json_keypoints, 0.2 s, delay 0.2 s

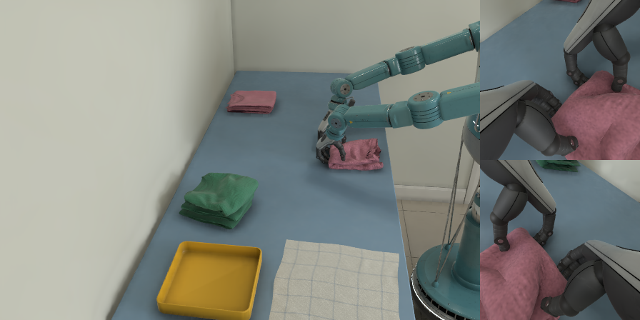R 597 -46 29, -42 17 -89, 88 30 -36, 44, tips 16 15 124, 21 76 126, 4 74 125. L 597 50 29, -42 -17 -89, -88 30 35, 42, tips 15 -17 124, 21 -74 125, 4 -74 125. Base. Camera 622 1625 966, 18 -84 -52, -98 -18 -4
{"right": {"points": [647.1, -66.8, 135.9, 568.5, -56.0, 40.2, 625.5, -36.5, 17.3], "thumb": [15.5, 15.3, 124.5], "index": [20.9, 75.7, 125.5], "middle": [3.9, 73.7, 125.1]}, "left": {"points": [647.0, 70.3, 135.9, 569.7, 59.1, 39.7, 624.1, 40.4, 17.8], "thumb": [15.1, -17.4, 124.3], "index": [21.0, -74.3, 125.5], "middle": [4.2, -73.6, 125.1]}, "base": [0.0, 0.0, 0.000]}

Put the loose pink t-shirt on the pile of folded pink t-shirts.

{"right": {"points": [643.6, -66.7, 133.6, 571.5, -53.6, 35.4, 615.6, -38.5, 17.7], "thumb": [15.5, 22.5, 124.5], "index": [20.9, 66.6, 125.5], "middle": [4.0, 65.7, 125.1]}, "left": {"points": [644.3, 70.3, 133.3, 572.8, 57.1, 34.8, 615.5, 42.5, 17.7], "thumb": [15.1, -23.6, 124.3], "index": [21.0, -65.8, 125.5], "middle": [4.2, -65.5, 125.1]}, "base": [0.2, 0.0, 0.000]}
